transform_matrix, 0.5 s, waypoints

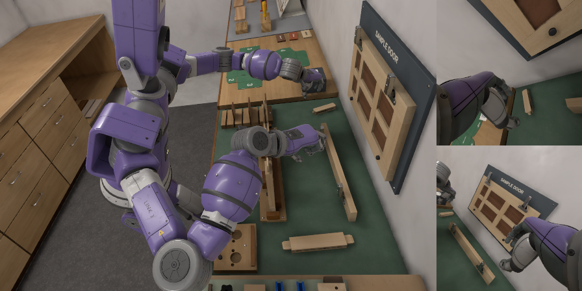R 488 -118 326, 31 21 -93, 83 41 37, 38, tips 15 20 124, 24 73 126, 6 73 125, -10 40 66. L 579 403 162, 0 26 -96, -83 -54 -15, 50, tips 15 -14 124, 24 -79 126, 6 -80 125, -10 -40 66. Base. Camera 395 -691 908, -18 72 -67, 98 7 -19
right matrix: -0.458 0.835 0.306 0.488 0.888 0.412 0.207 -0.118 0.047 0.366 -0.929 0.326; gripper: 0.038; thumb: 0.015 0.020 0.124; index: 0.024 0.073 0.126; middle: 0.006 0.073 0.125; ring: -0.010 0.040 0.066
left matrix: 0.556 -0.831 0.000 0.579 -0.802 -0.536 0.263 0.403 -0.219 -0.146 -0.965 0.162; gripper: 0.050; thumb: 0.015 -0.014 0.124; index: 0.024 -0.079 0.126; middle: 0.006 -0.080 0.125; ring: -0.010 -0.040 0.066
base: 0.000 0.000 0.000

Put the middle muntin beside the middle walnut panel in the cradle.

right gripper: 0.037; thumb: 0.015 0.021 0.124
left matrix: 0.880 -0.457 0.132 0.589 -0.472 -0.874 0.119 0.425 0.061 -0.167 -0.984 0.135; index: 0.024 -0.080 0.126
